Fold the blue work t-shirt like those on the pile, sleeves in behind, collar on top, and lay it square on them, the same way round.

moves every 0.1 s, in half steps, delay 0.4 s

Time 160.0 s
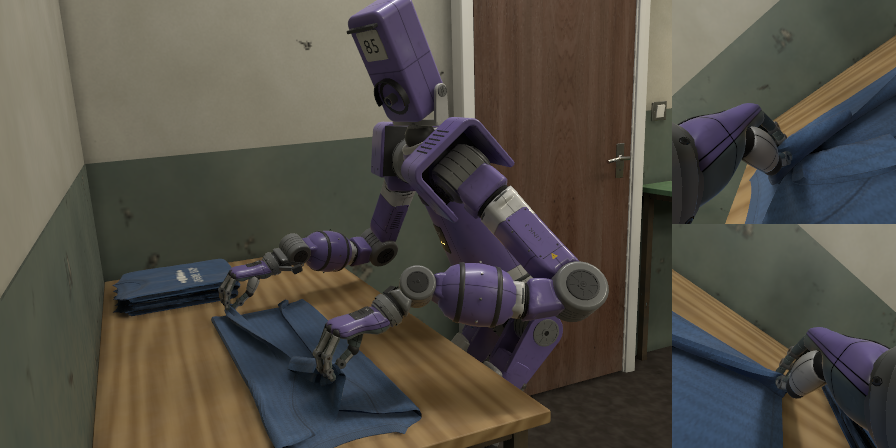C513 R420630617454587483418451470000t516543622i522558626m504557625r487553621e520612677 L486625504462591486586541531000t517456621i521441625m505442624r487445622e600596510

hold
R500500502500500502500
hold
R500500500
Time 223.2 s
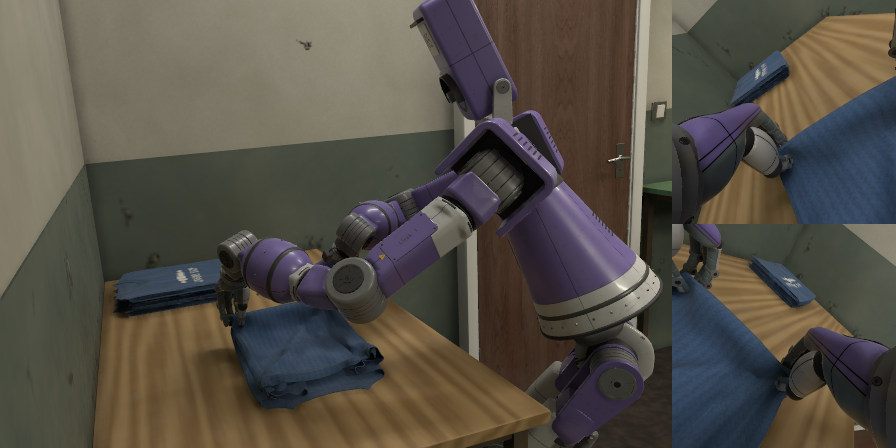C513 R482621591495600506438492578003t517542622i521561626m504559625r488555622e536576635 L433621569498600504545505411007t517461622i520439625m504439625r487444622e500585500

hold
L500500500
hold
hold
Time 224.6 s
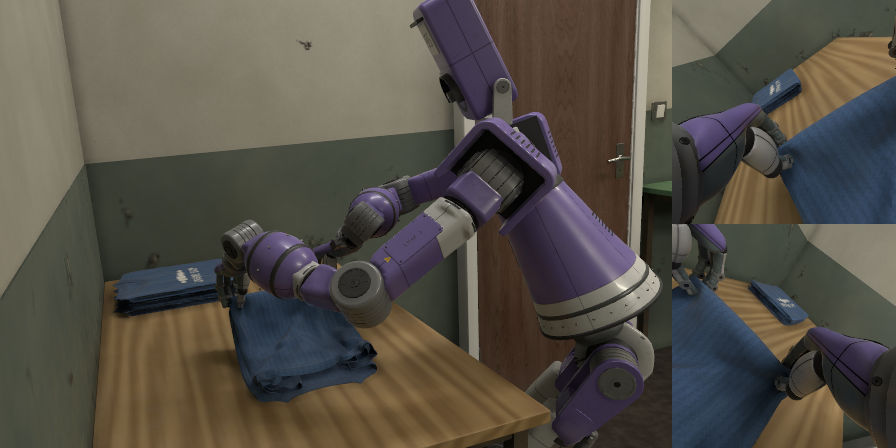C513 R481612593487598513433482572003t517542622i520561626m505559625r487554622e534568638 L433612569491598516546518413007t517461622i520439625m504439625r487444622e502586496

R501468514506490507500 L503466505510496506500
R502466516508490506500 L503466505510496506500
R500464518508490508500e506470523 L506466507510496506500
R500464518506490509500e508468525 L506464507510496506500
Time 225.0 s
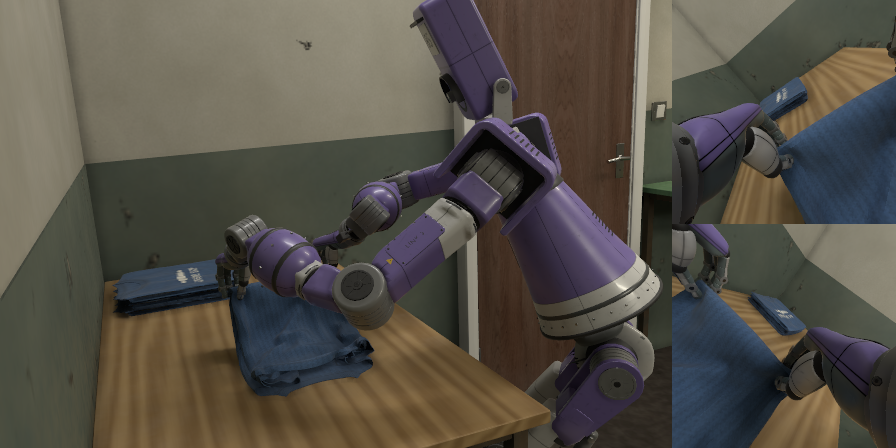C513 R481606596482597517430475566002t517542622i520561626m505559625r487554622e534565641 L433606571488597522547525415007t517461622i520439625m504439625r487444622e503586494

R500462518506492509500 L506464507510494506500
R501462520506492509500 L506462507510494506500
R501460520506492509500 L508460506510494506500
R499458523506492509500 L510456508510494506500
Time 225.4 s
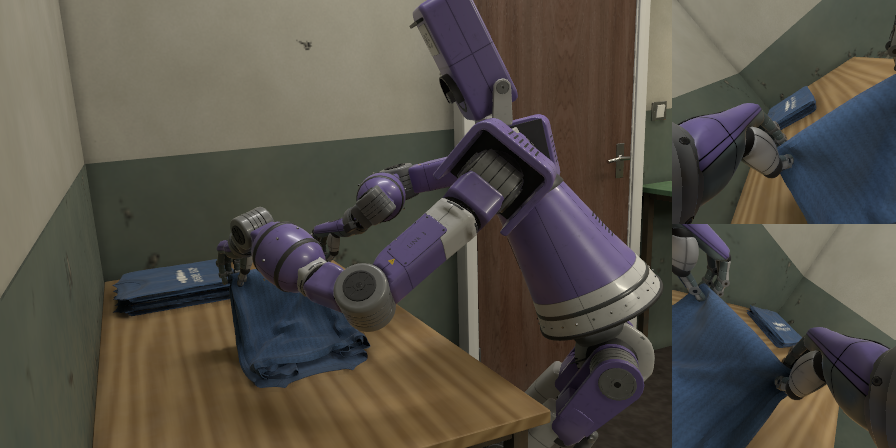C513 R481599599474594521426467559002t518542622i520561626m505559625r487554622e535559646 L434599572483594529548533419007t517461622i520439625m504439625r487444622e503586492

R500454525507492511500 L510454508510492506500
R502454524507492511500e517466529 L510454508510492506500
R502452526506492509500 L513452509510492506500
R502452526506494509500 L514452509508490506500
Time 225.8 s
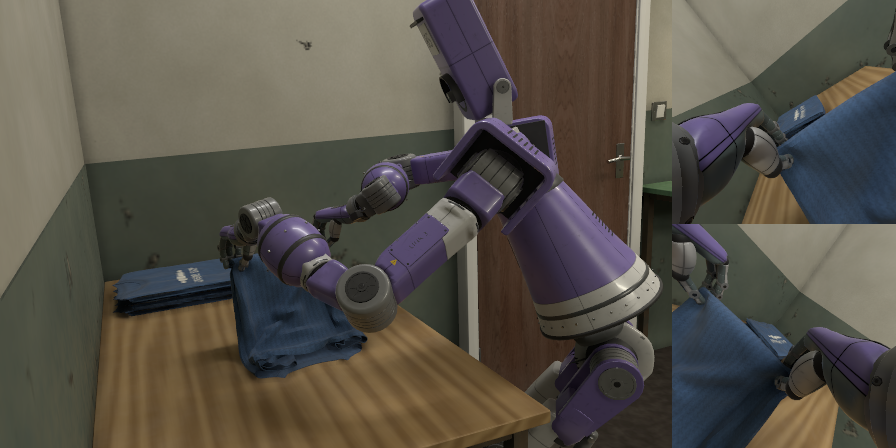C513 R481590604467591523425460552002t518543622i520561626m505559625r487554622e538554652 L435590574478591534550541424007t517461622i520439625m504439625r487444622e504586491

R500452527506494509500 L514452509508490506500
R500454527504492509500 L517454510508490506500
R501452529504492509500e532470531 L517452510508490506500
R501452529504494509500 L519452510508490506500
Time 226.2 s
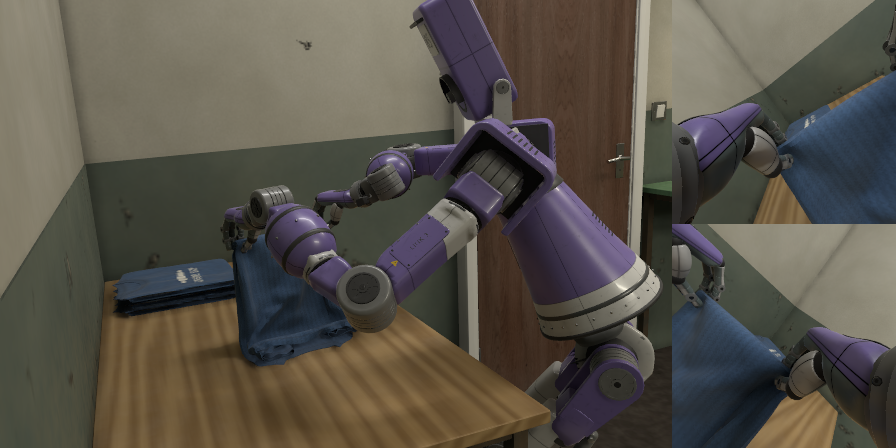C513 R481580609459588525425452545002t518543622i520561626m505559625r487554622e542547658 L437580576471587539552548430006t517461622i520440625m504439625r487444622e504586491

R500454527504494507500 L518454508508488506500
R498458527503492505500 L516458508506488507500
R498460527504492507500 L516460508505490505500
R498462525504492507500 L518462508505490503500
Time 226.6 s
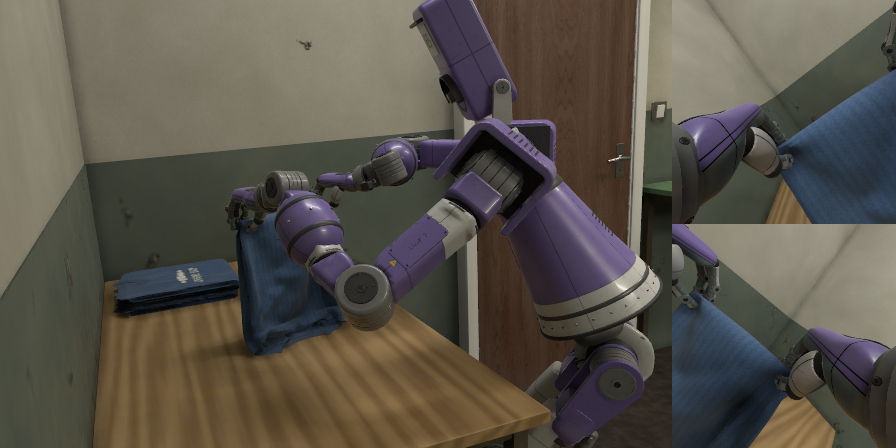C513 R480569615451583526426445539002t518543622i520561626m505559625r487554622e548542664 L441569578464584541555555437006t517461622i520440625m504439625r487444622e503586492

R496462526501492506500 L518462506503488503500
R496464526501494506500 L518464508503488505500
R495466524501494506500 L518468508503488505500
R495466522501494506500 L518468506503488503500
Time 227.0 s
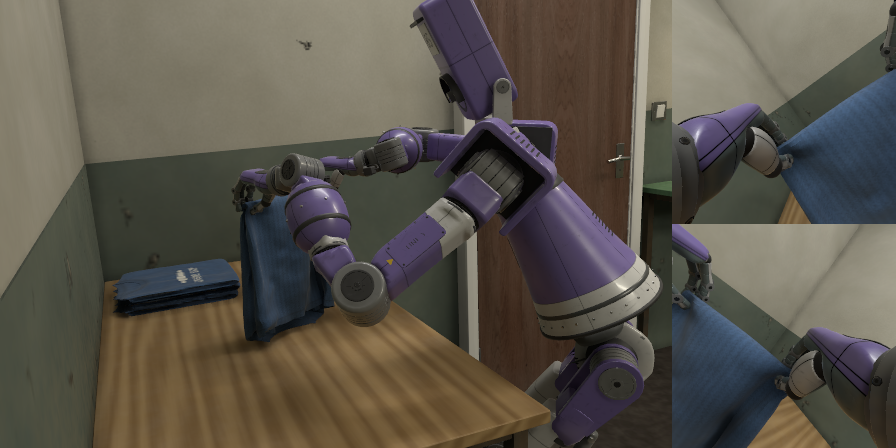C513 R480559621446580526427440533002t518543622i520561626m505559625r487554622e555538670 L444559580457580542557560445006t517461622i520440625m504439625r487444622e501586496

R495468522501494506500 L518468508503488503500
R495472522501494504500 L518470506503488503500
R494472520503494503500 L518472506503488503500
R494472518503494503500 L518474506501488504500i500515495
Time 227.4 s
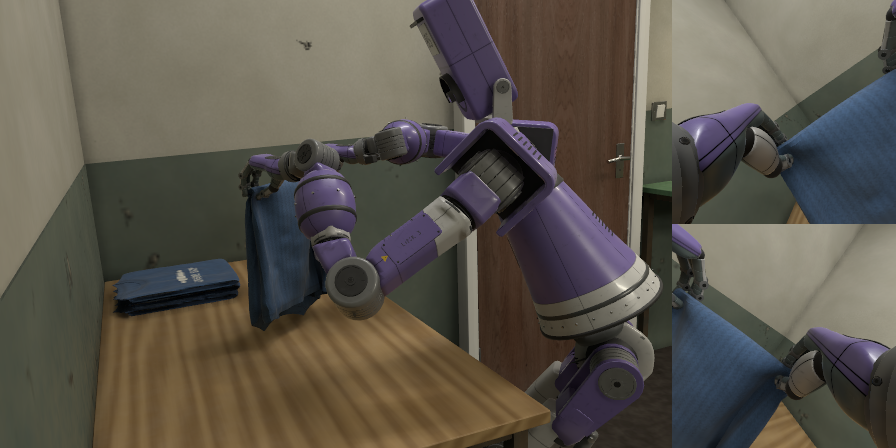C513 R479551627441577524428436529002t518543622i520561626m505559625r487554622e562536675 L448551582450577540560564452006t517461622i520440625m504439625r487444622e499584501

R494476518501496504500 L516474506501488504500
R494478518499496504500 L516478506500490502500r500501500
R494478516501496504500 L516480506500490502500t501481492i499515494m500507497
R493480514501496504500 L516480506500490502500
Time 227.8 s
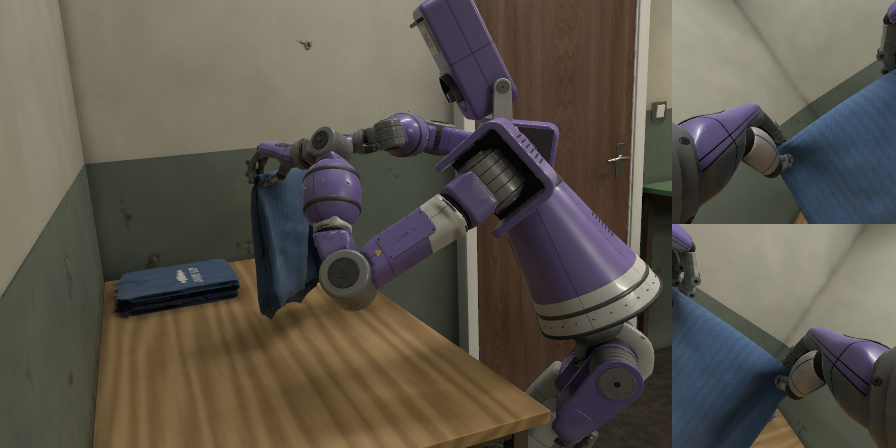C513 R477545631438575522429434525002t518543622i520561626m505559625r487554622e567535677 L452545583445575537562566459006t517460622i520440625m504439625r487444622e496582507

R493482512500496502500 L515482504502492501500
R495484512500496502500 L514484505500492502500i499516494
R497486511 L512486505500492502500
R496488509500498502500 L512486505500492502500
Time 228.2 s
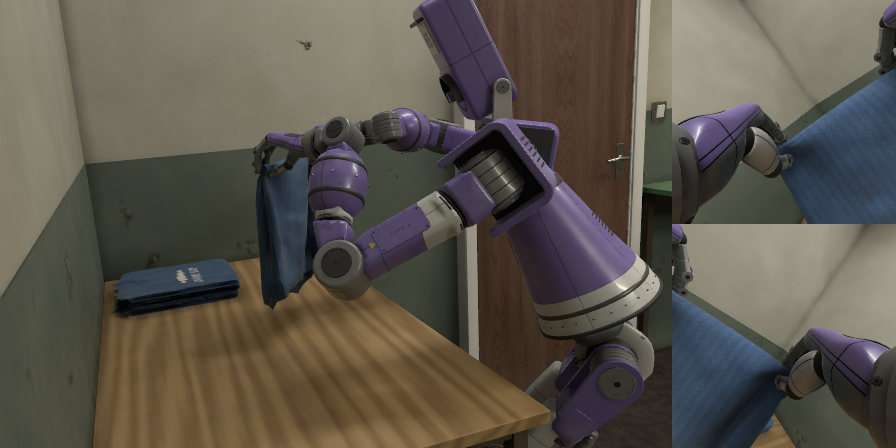C513 R476540635435573521430432522002t519543622i520561626m505559625r487554622e571534679 L455540585440573533564568464006t517461622i521441626m504439625r487445622e494579513

R496488507 L511488503500494500500
R496490507500498502500 L509490502500494500500
hold
hold
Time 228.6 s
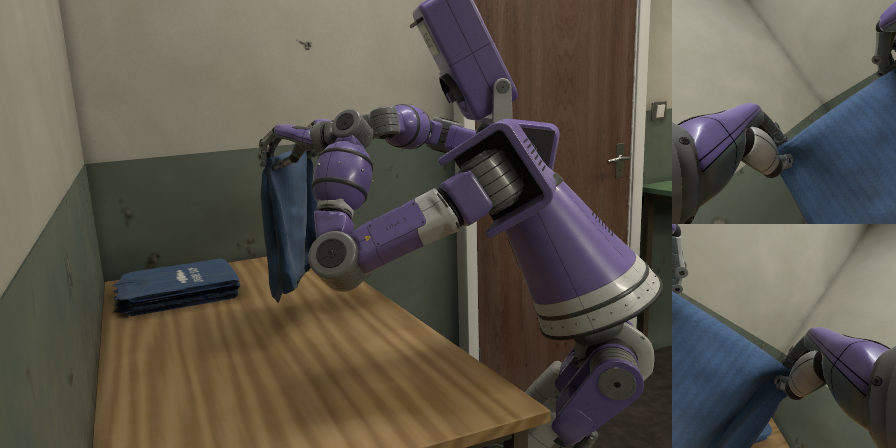C513 R474536638434572519430431520002t519543622i520561626m505559625r487554622e573534680 L458536586437572529566569470006t517461622i521441626m504439625r487445622e492575519

hold
hold
hold
hold
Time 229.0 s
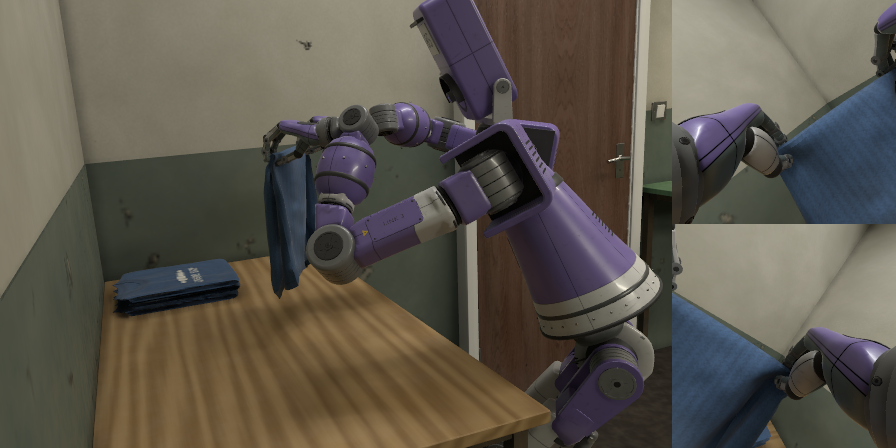C513 R473534639433572518431430518002t519543621i520561626m505559625r487554622e574533680 L460534586436572527566569472006t516461622i521441626m504439625r487445622e491574521

hold
hold
hold
hold
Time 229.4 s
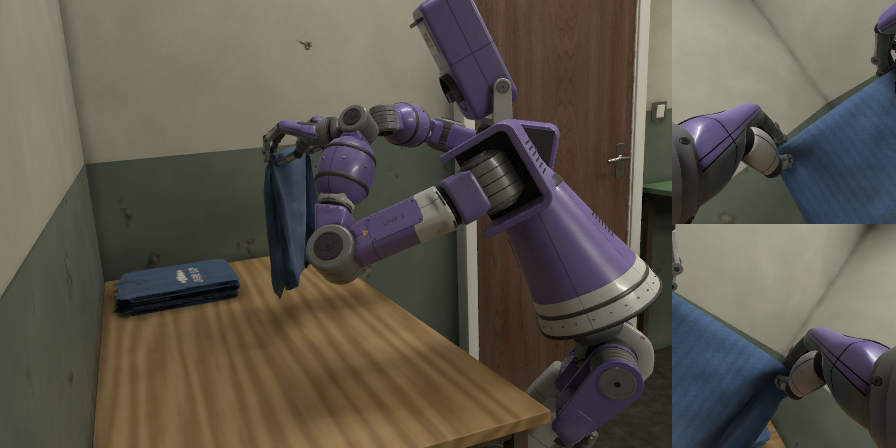C513 R473534639433572518431430518002t519543621i520561626m505559625r487554622e574533680 L459534586436572527566569472006t516461622i521441626m504439625r487445622e491574521

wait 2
R494500508 L496500507
R487498515e504494501 L489498515500500502500
R482498521500498502500 L484498520
R481498523 L480500521502502501500
R478502528500500502500 L477500526503502503500
R475498531501498504500 L475498531
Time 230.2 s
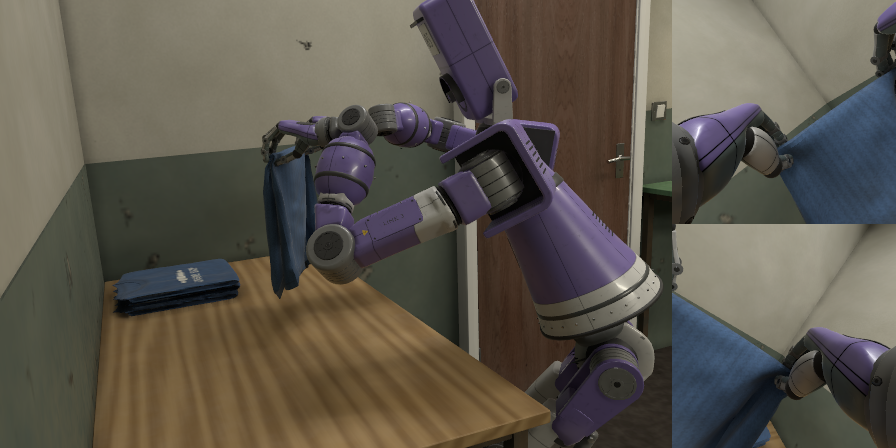C513 R472534640433572518431430518002t519543621i520561626m505559625r487554622e574534680 L459534587436572527566569472006t516461622i521441626m504439625r487445622e491574522

R471498534501498504500 L473498533501500504500
R470498536501498504500 L472498536501502504500
R468498537501498506500t499516493 L470498536501502504500e497494513
R466498539 L468498537503500503500e497492515
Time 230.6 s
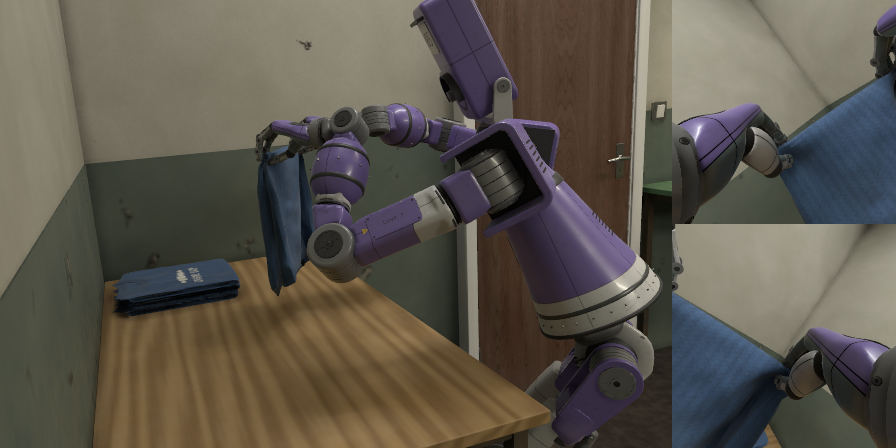C513 R468534645432571518431429517002t519543621i520561626m505559625r487554622e574534680 L454534593435571528565571472006t516461622i521441626m504439625r487445622e492574524

R465498541501500504500 L466498539503500505500
R465498543501498506500 L467496541503502505500
R465500541e493500498 L467498541501502504500
R466498539501498504500 L467498541501502504500
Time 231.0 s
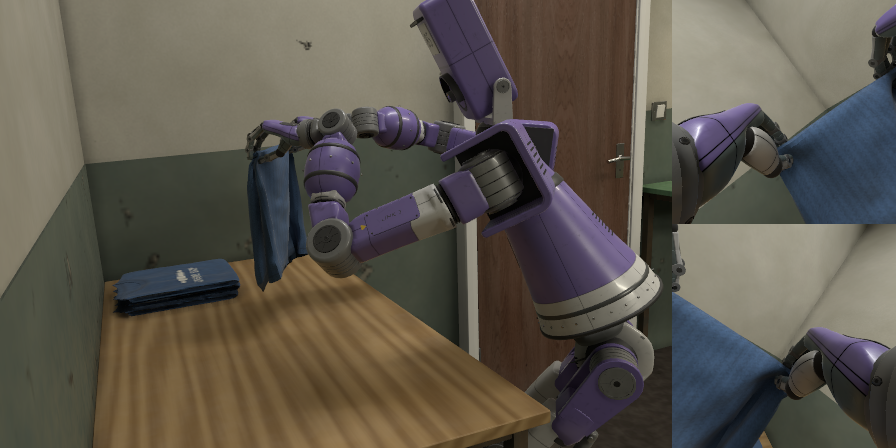C513 R461534653429569517433427516002t519543621i520561626m505559625r487554622e574536680 L447534601434569529563572472006t516461622i521441626m504439625r487445622e491573528

R466496539501498506500 L468498539503502505500
R467496541 L468498537
R468498539501498504500 L470498538503502503500e495474514
R470498536501498506500 L470496536501502506500e491468506
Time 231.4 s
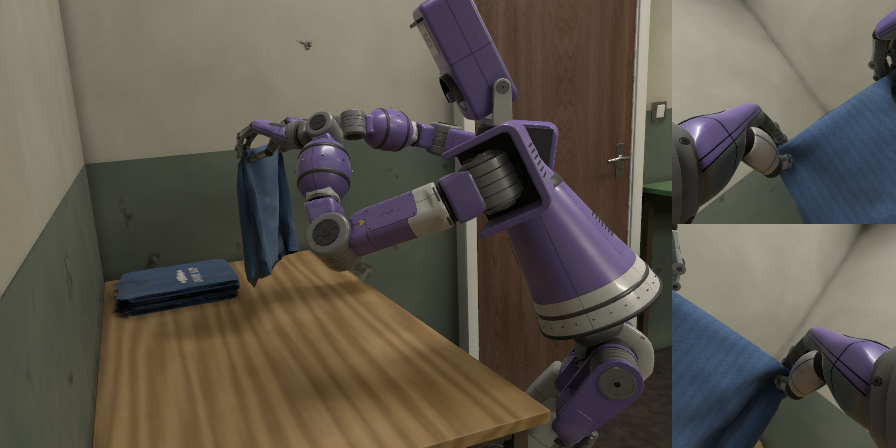C513 R453533662427567517435425514002t519543621i520561626m505559625r487554622e572536680 L439533610432567530561574472006t517461622i521441626m504439625r487445622e491571533

R471500534 L473498531e497478511
R473500531499500504500 L474498529503500503500e500486518
R476498528 L478496528
R479500526500500502500 L481500525502502501500
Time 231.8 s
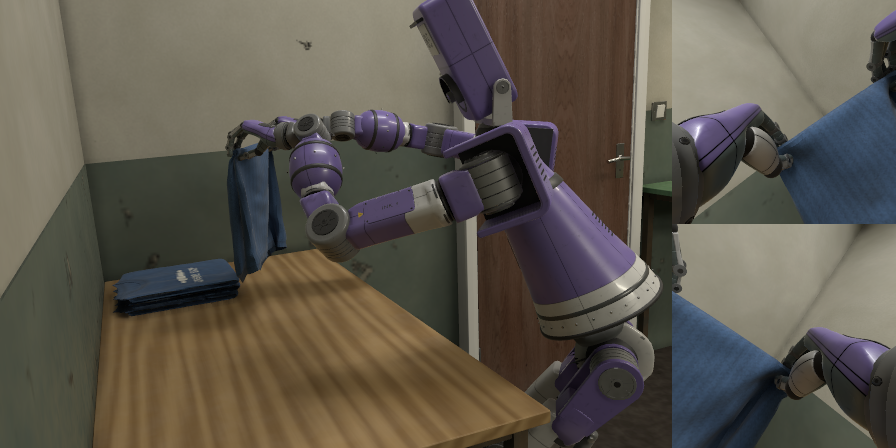C513 R445533671425564516437423513002t519543621i520561626m505559625r487554622e568537678 L432533619431564532559576473006t517461622i521441626m504439625r487445622e491567538

R483496523 L484498518501502504500m501507497
R487498515500498502500 L487498513
R494498508 L492498508
R499498502500500502500
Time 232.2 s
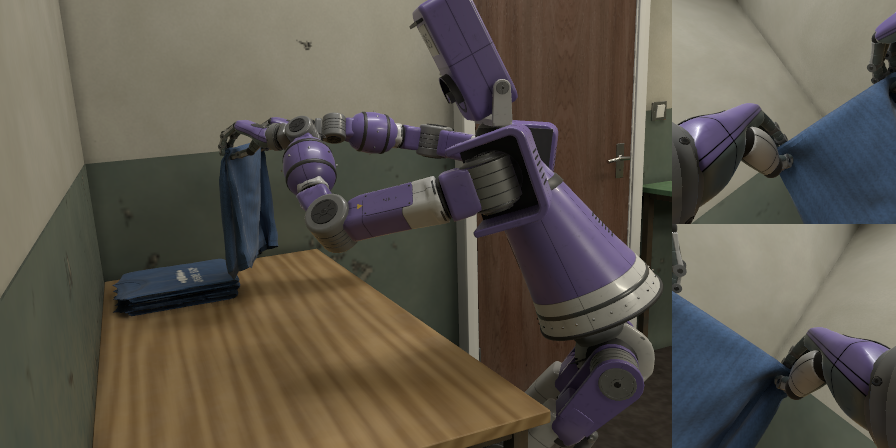C513 R439533678423562516439422513002t519543621i520561626m505559625r487554622e564536676 L426533626429563533557578474006t517460622i521441626m504439625r487445622e491563542

hold
R500500500
Lr500501500
hold
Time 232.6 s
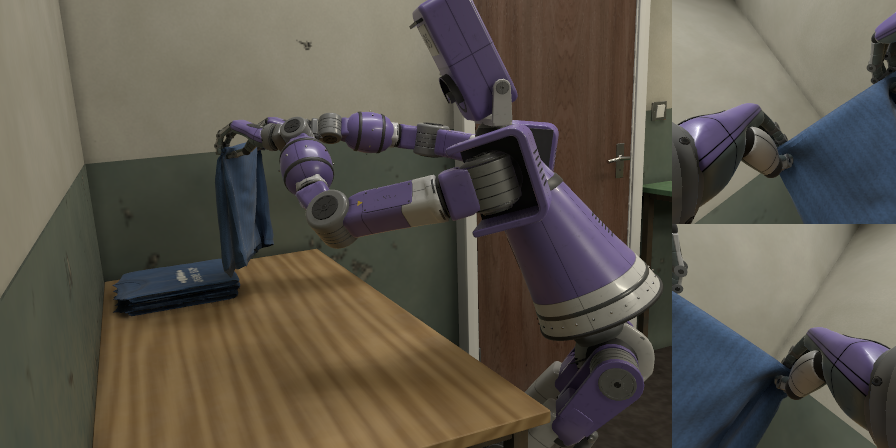C513 R437532681423562515439421512002t519543621i520561626m505559625r487554622e562536675 L424532628429562533556579473006t517460622i521441626m504439625r487445622e491562544

hold
hold
hold
hold
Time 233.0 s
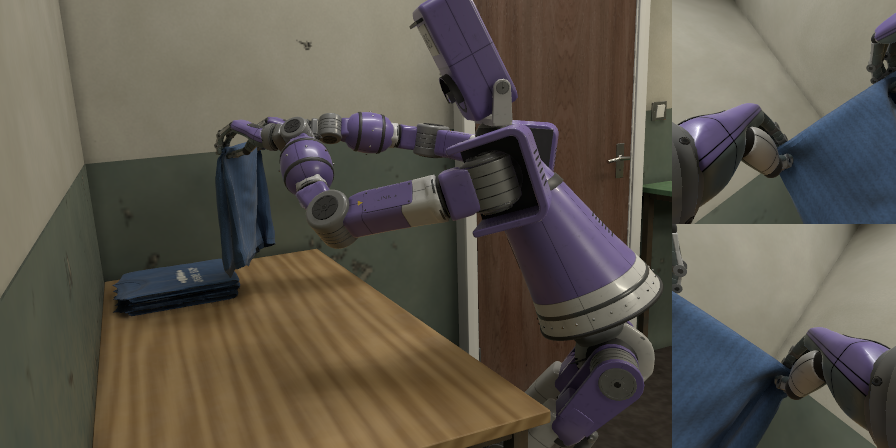C513 R437532681423562515440421512002t519543621i520561626m505559625r487554622e562536675 L424532628429562533556579473006t517460622i521441626m504439625r487446622e491562544

hold
hold
hold
hold
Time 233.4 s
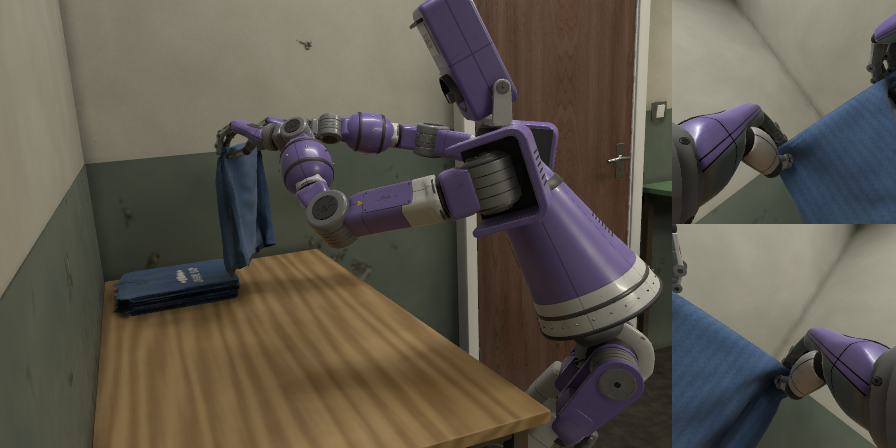C513 R437532681423562515440421512002t519543621i520561626m505559625r487554622e562536675 L424532628429562533556579473006t517460622i521441626m504439625r487446622e491562544

hold
hold
hold
hold
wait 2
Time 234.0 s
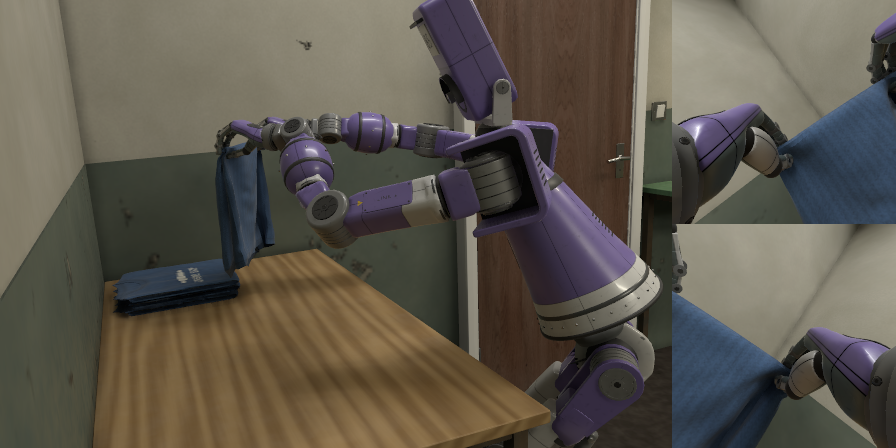C513 R437532681423562515440421512002t519543621i520561626m505559625r487554622e562536675 L424532628429562533556579473006t517460622i521441626m504439625r487446622e491562544

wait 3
Re500510500
Re496526499
Re489540497
Re488544495
Re488544493
Re485544489
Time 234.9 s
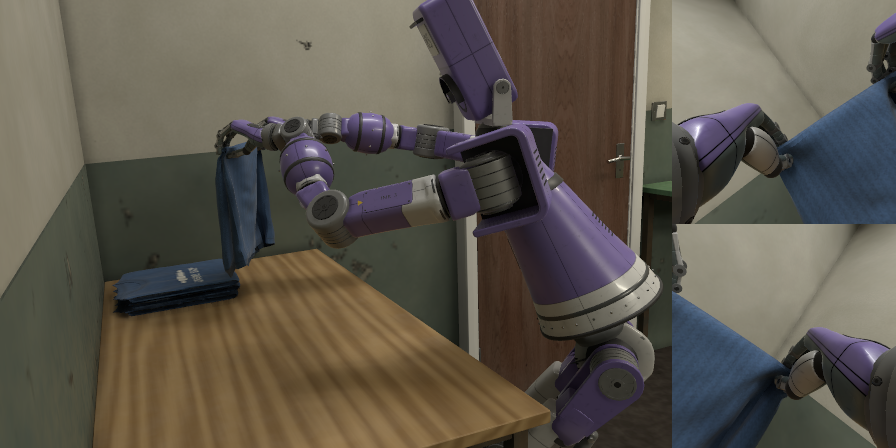C513 R437532681423562515440421512002t519543621i520561626m505559625r487554622e562539675 L424532628429562533556579473006t517460622i521441626m504439625r487446622e492561544

Re482544486
Re481544482 L500500500502500500500
Re478544478
Re475542473
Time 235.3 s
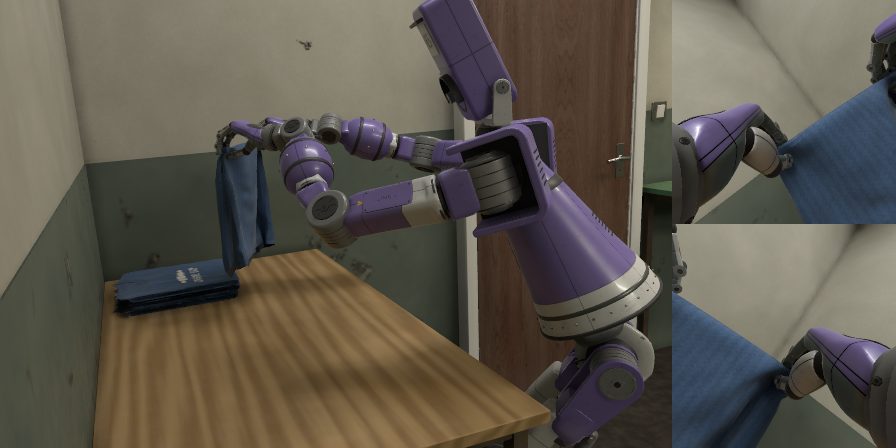C513 R437532681423562515439421512002t519543621i520561626m505559625r487554622e560546674 L424533628429562533556579473006t517460622i521441626m504439625r487446622e491562544

Re474542469
Re471538466
Re470538462
Re467532458
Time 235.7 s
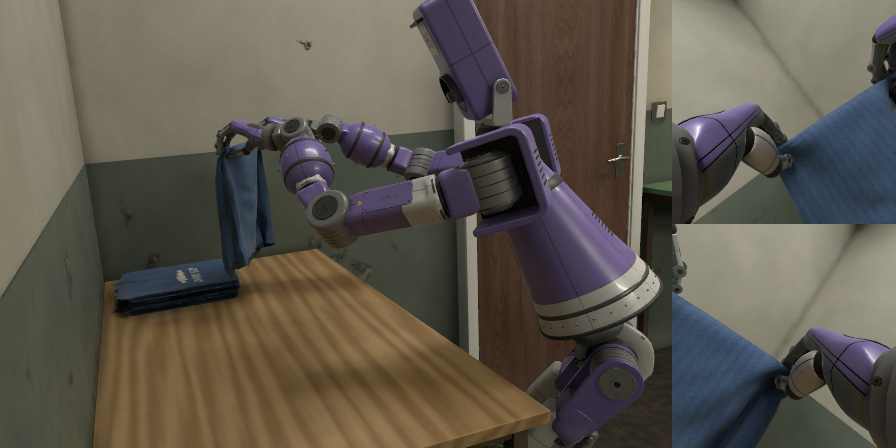C513 R437532681423562515439421512002t519543621i520561626m505559625r487554622e555555670 L424533628429562534556579474006t517460622i521441626m504439625r487446622e492562544

R500498500e466528453
Re465524449
Re465518449
Re477512462
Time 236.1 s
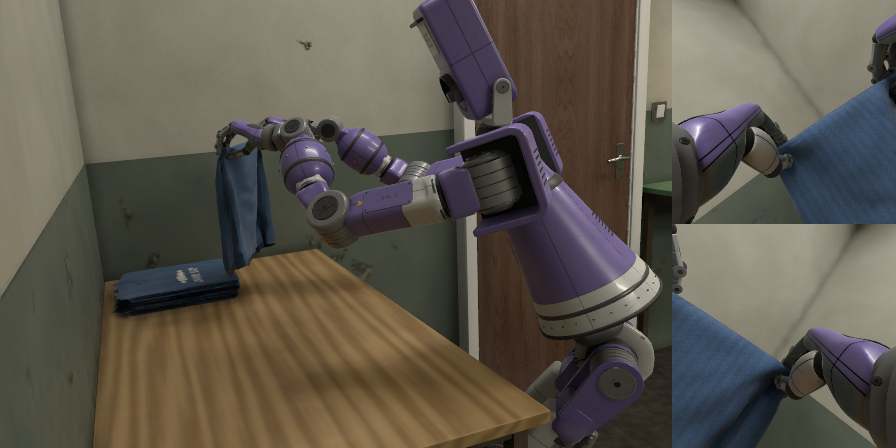C513 R437533681423562515439421512002t519543621i520561626m505559625r487554622e550564663 L424533628429562534556579474006t517460622i521441626m504439625r487446622e492562544

R500500500
hold
hold
hold
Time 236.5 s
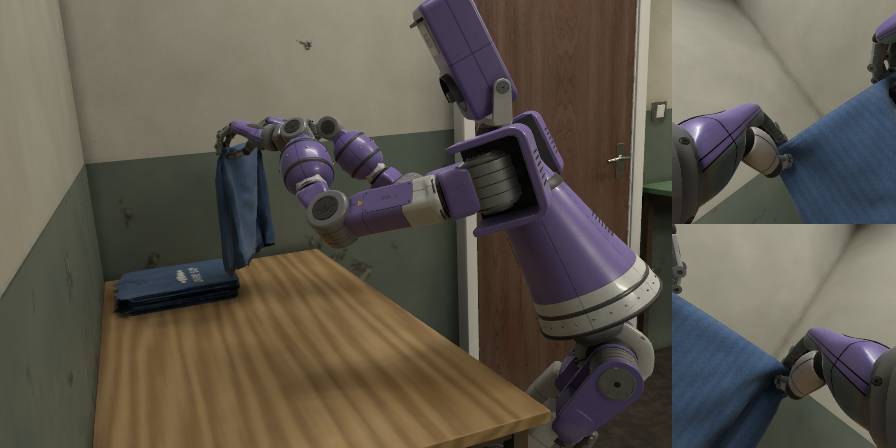C513 R437532680423562515440421512002t519543621i520561626m505559625r487554622e542569652 L424533628429562534556579474006t517460622i521441626m504439625r487446622e492562544

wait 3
B500499500
B502497502
B504495504
B506492506
B507489508
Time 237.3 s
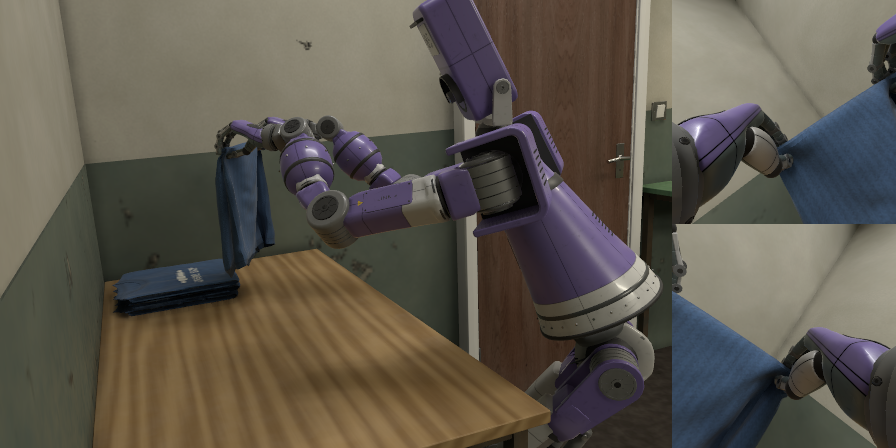C513 R437532681423562515440421512002t519543621i520561626m505559625r487554622e541570650 L424532628429562534556579474006t517460622i521441626m504439625r487446622e492562544

B509486510
B512483511
B513481513
B515479515
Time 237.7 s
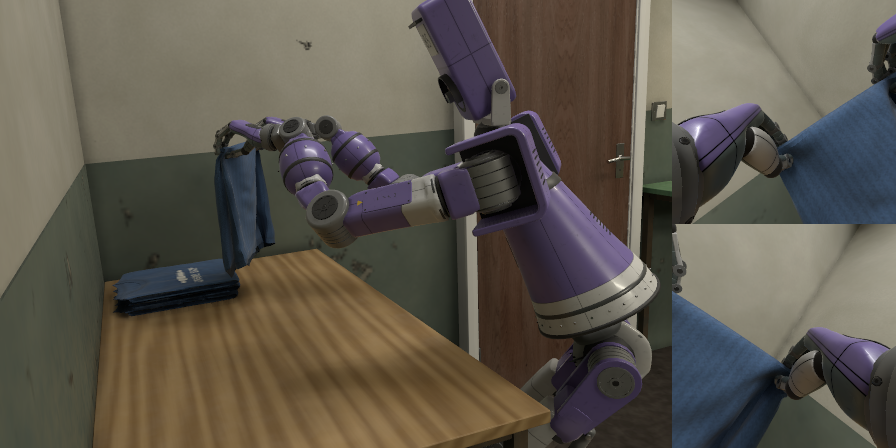C513 R434532681422562514439421511002t519543621i520561626m505559625r487554622e538570653 L422532628428562533556579475006t517460622i521441626m504439625r487446622e491562546

B517477517
B518475518
B519472519
B520470520
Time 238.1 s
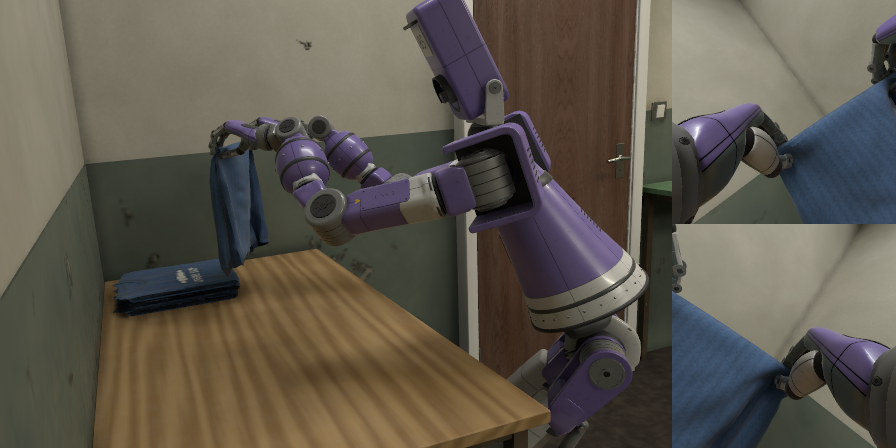C513 R429532684422562512439421509002t519543621i520561626m505559625r487554622e534570658 L419532631428562531557579476006t517460622i521441626m504439625r487446622e490562550

B522469522
B523468523
B524466524
B525465525
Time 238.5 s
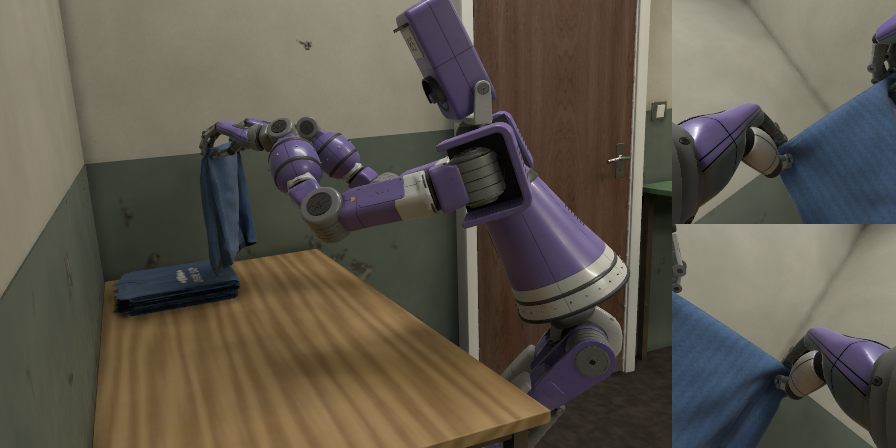C513 R418532688422562507439421505002t519543621i520561626m505559625r487554622e523570671 L411532634426562526558579480006t517460622i521441626m504439625r487446622e487562560

B526463526
B527462527
B527462527
B527462527
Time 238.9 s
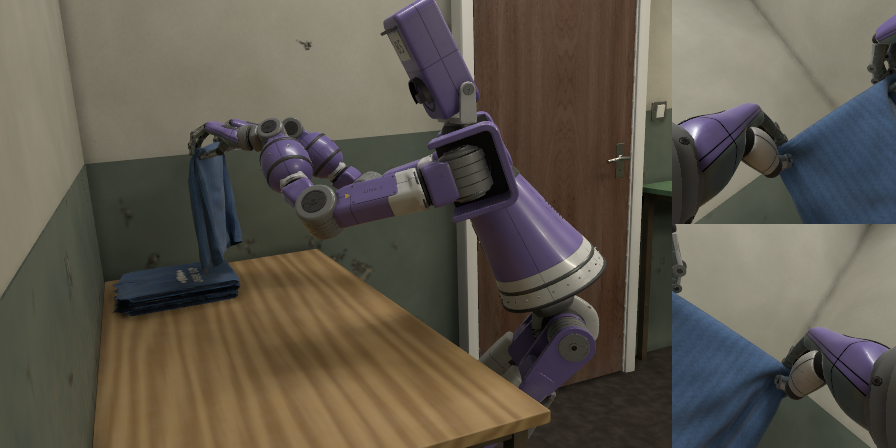C513 R406532692421562502438421501002t519543621i520561626m505559625r487554622e514570680 L403533638424562521560579484006t516461622i521441626m504439625r487446622e484562567

B528461527
B527462527
B527462527
B526463527
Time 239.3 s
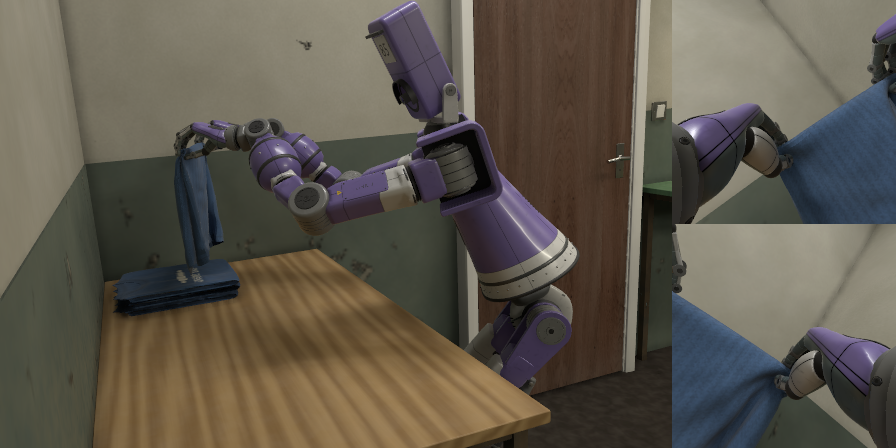C513 R389532696421562495439421496002t519543621i520561626m505559625r487554622e496570695 L391532642423562514561579489006t516461622i521441626m504439625r487446622e477562580

B526463526
B526463526
B526464525
B524466524
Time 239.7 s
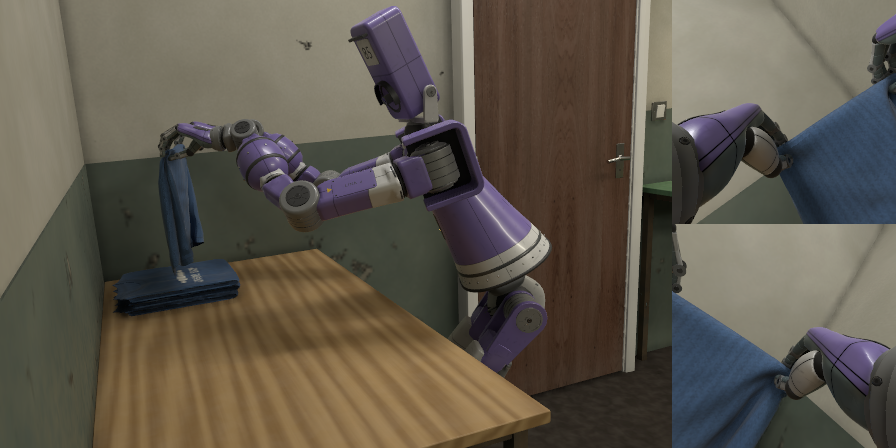C513 R375532699422562489439421491002t519543621i520561626m505559625r488554622e484570704 L381533645422562508561579494006t516461622i521441626m504439625r487446622e472562588

B523467523
L503498497 B522469523
B521471521
B520472520
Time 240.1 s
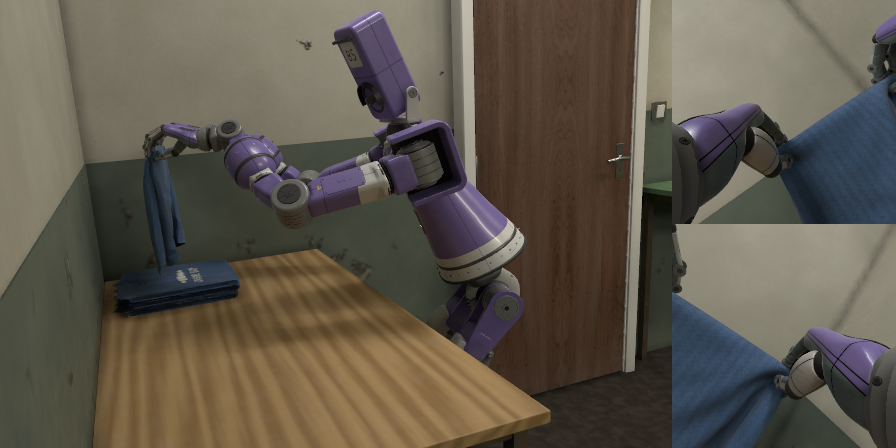C513 R360533700423562483440421486002t519543621i520561626m505559625r488554622e468570714 L370533647421562502562579499006t516461622i521441626m504439625r487446622e466562597

B518474518
B517476517
B515478515
B513480513
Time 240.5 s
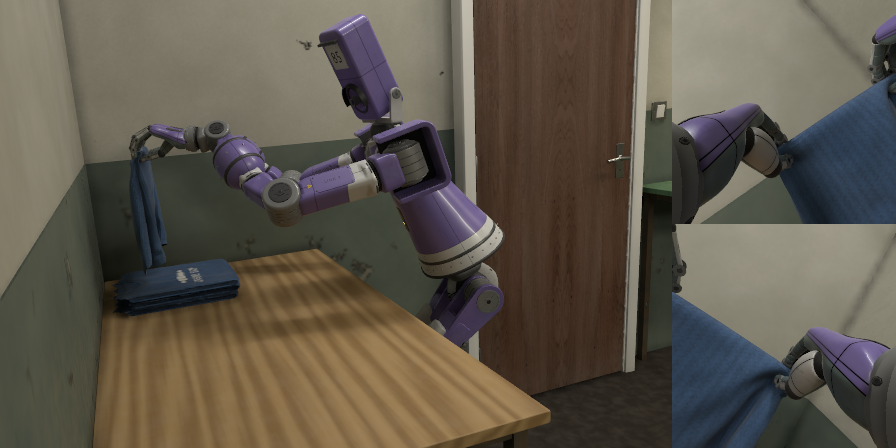C513 R347532700425562477441421482002t520543621i520561626m505559625r488554622e454570721 L361532647421562497562579503006t516461622i521441626m504439625r487446622e460562604

B511483511
B510486510
B508489509
B506492506
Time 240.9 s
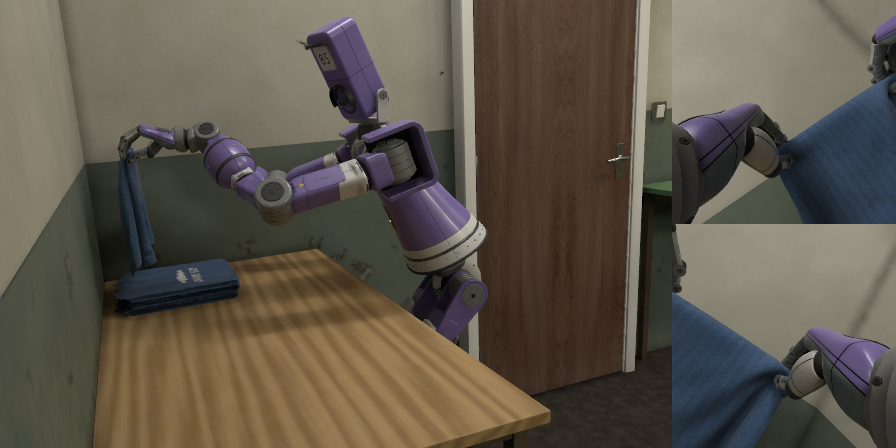C513 R337532699426562473442421479002t520543622i520561626m505558625r488554622e442570726 L354532647422562492561579506006t516461622i521441626m504439625r487446622e454562610

B504494504
hold
hold
hold
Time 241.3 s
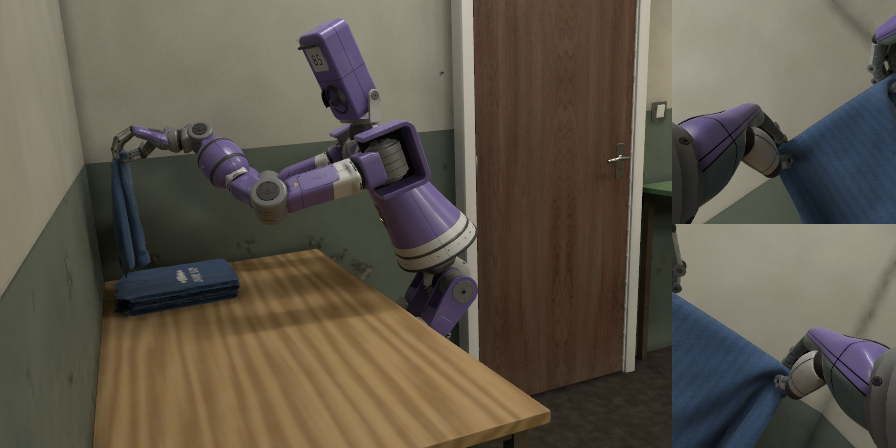C513 R331532698427562471443421477002t520543622i520561626m505558625r488554622e435570729 L349533647422562490561579508006t516461622i521441626m504439625r487446622e451562613

hold
hold
hold
hold
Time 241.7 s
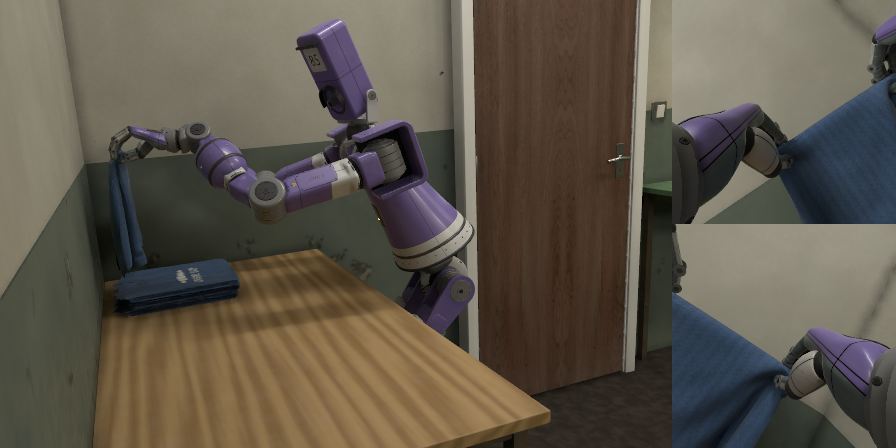C513 R330532698427562470443421477002t520543622i520561626m505558625r488554622e434570729 L348533647422562489561579509006t516461622i521441626m504439625r487446622e450562614

hold
hold
hold
hold
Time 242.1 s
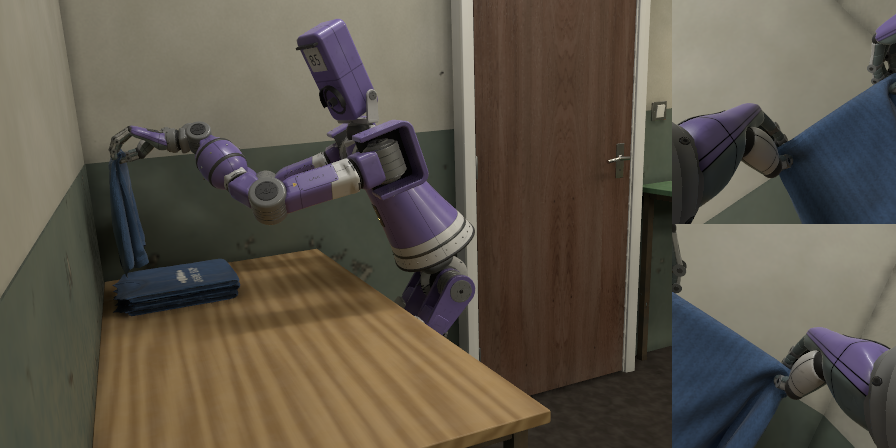C513 R330532698427562471443421477002t520543622i520561626m505558625r488554622e434570729 L348532647422562489561579509006t516461622i521441626m504439625r487446622e450562614

hold
hold
hold
hold
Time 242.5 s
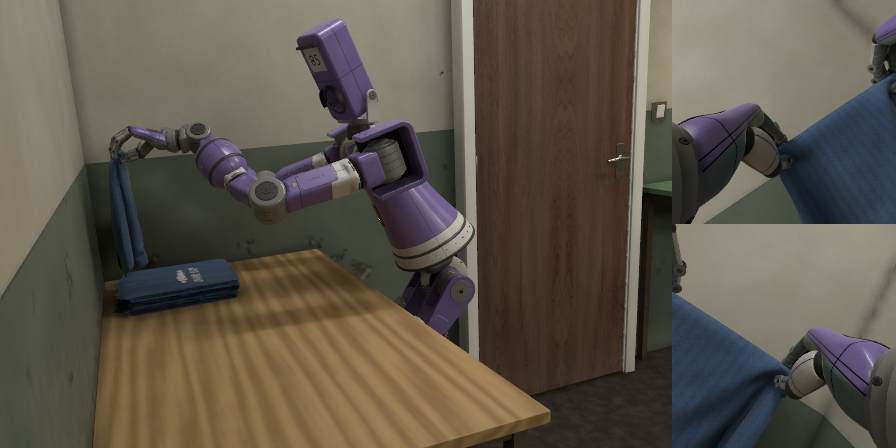C513 R330532698427562471443421477002t520543622i520561626m505558625r488554622e434570729 L348532647422562489561579509006t516461622i521441626m504439625r487446622e450562614

hold
hold
hold
hold
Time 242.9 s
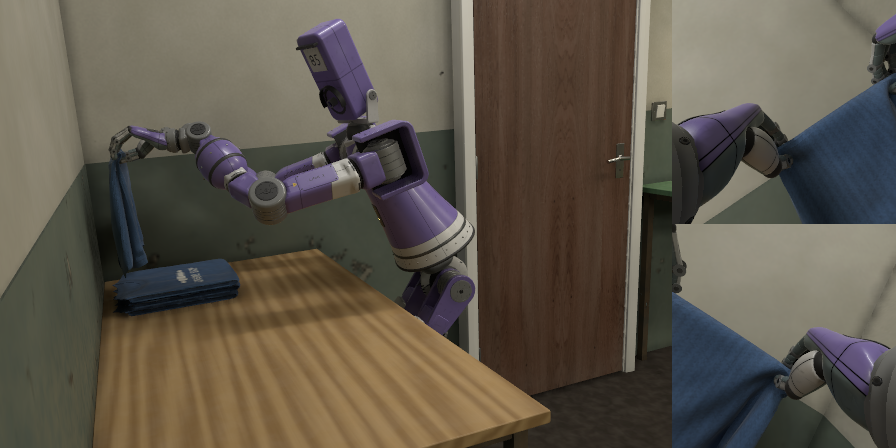C513 R330532698427562471443421477002t520543622i520561626m505558625r488554622e434570729 L348532647422562489561579509006t516461622i521441626m504439625r487446622e450562614

hold
hold
hold
hold
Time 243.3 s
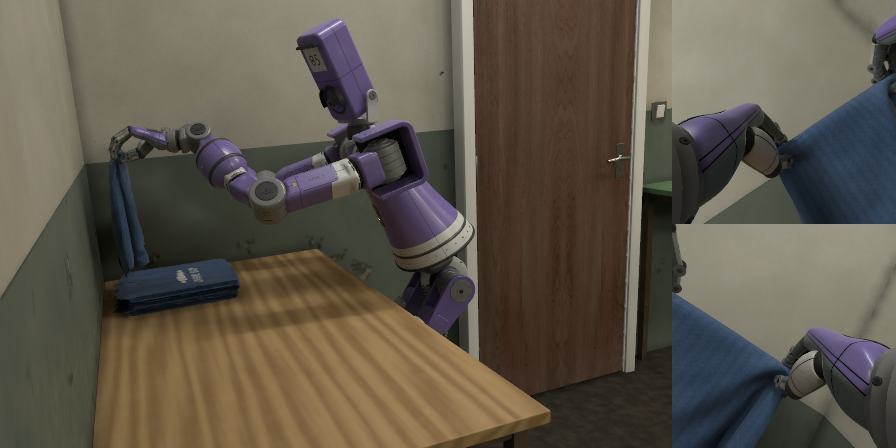C513 R330532698427562471443421477002t520543622i520561626m505558625r488554622e434570729 L348532647422562489561579509006t516461622i521441626m504439625r487446622e450562614

R495500497 L495500497
R489498497498498500500 L491502496498500500500
R486498495499496502500 L486502495499500502500
R485498496e496484507 L484502494500502502500
R482496494500498502500e495478512 L484504492500502502500
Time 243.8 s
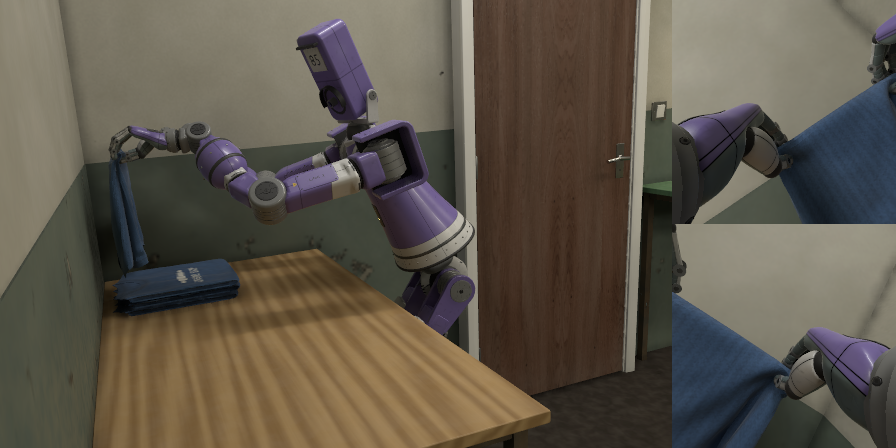C513 R330532698427562471443421477002t520543622i520561626m505558625r488554622e434570729 L348532647422562489561579509006t516461622i521441626m504439625r487446622e450562614

R482496492499496502500e492476508 L481504490
R480500493499496502500 L481506490500502502500
R478498493499496502500 L482504492
R482498492499496502500 L482504492499502502500
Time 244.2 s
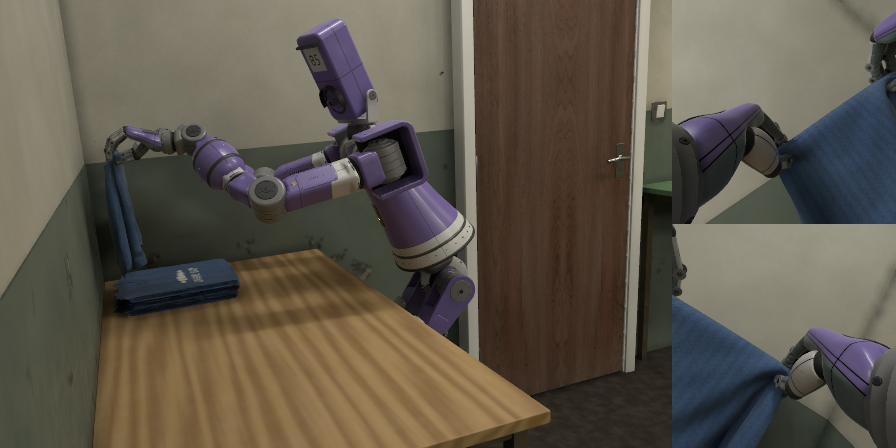C513 R326532697427561469444420476002t520543622i520561626m505558625r488554621e433567730 L345533646421561490560579508006t516461622i521441626m504439625r487446622e450561614

R482500492500496502500 L482506492
R482502492500496502500 L482508492500502502500
R484504494498496500500 L484508494501502504500
R484508494498496500500 L484512494
